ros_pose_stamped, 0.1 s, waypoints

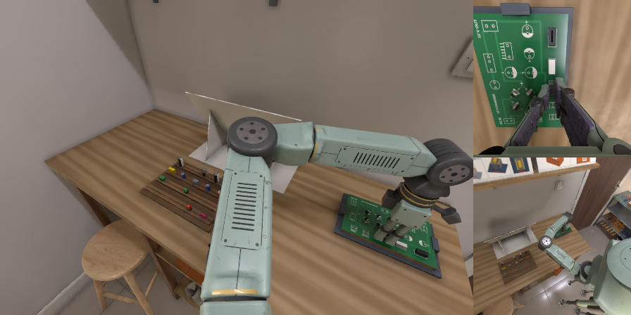R 547 -387 45, 0 -1 -100, -87 49 0, 9. Base. Camera 242 1 541, 78 1 -62, 1 -100 0
pose: {position: {x: 0.5466, y: -0.3869, z: 0.0454}, orientation: {x: 0.505, y: -0.863, z: 0.003, w: 0.004}}
gripper: {position: 0.0091}
base: {forward: 0.0000, left: 0.0000, turn_left: 0.000}

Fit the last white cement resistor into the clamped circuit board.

pose: {position: {x: 0.5466, y: -0.3869, z: 0.0432}, orientation: {x: 0.505, y: -0.863, z: 0.003, w: 0.004}}
gripper: {position: 0.0003}
base: {forward: 0.0003, left: 0.0003, turn_left: 0.000}
